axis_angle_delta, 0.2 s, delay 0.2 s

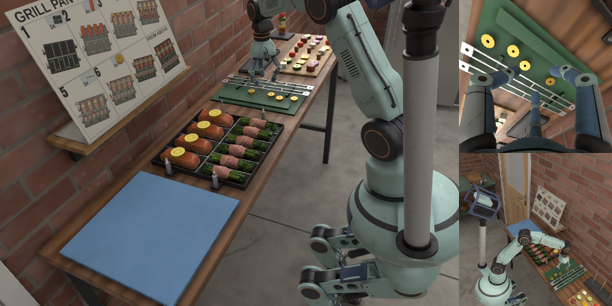R 412 -329 101, -1 0 -100, 100 -3 -1, 56, tips 0 -37 147, 31 18 147, -31 18 147. Base. Camera 48 810 692, 34 -71 -62, -93 -36 -10

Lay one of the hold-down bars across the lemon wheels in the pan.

position: 0.9 -6.8 -0.8; rotation: -0.01 0.00 -1.00 50.6; thumb: 0.0 0.0 0.0; index: 0.1 0.0 0.0; middle: 0.0 0.0 0.0
base: 0.0 0.0 0.0
